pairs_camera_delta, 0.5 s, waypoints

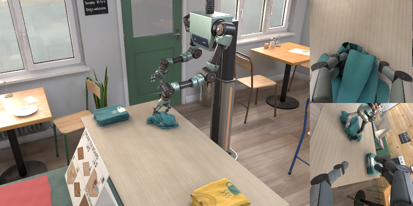R 10 -151 2307, -29 77 -57, -55 -62 -56, 61, tips 0 -39 146, 12 39 146, -12 38 147. L 48 71 2120, -17 70 69, 90 -17 40, 62, tips 0 40 145, 12 -39 147, -12 -39 147. Base. Camera 1035, -4 -90 -43

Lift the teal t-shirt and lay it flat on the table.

R: position x=+0 y=+0 z=+0 grip=-1 thumb thumb_x=+0 thumb_y=+0 thumb_z=+0 index index_x=+0 index_y=+0 index_z=-1 middle middle_x=+0 middle_y=+0 middle_z=+1 | L: grip=-32 thumb thumb_x=+0 thumb_y=-19 thumb_z=-3 index index_x=+0 index_y=+16 index_z=-2 middle middle_x=+0 middle_y=+15 middle_z=-2 | base forward=+0 left=+0 turn_left=+0.0
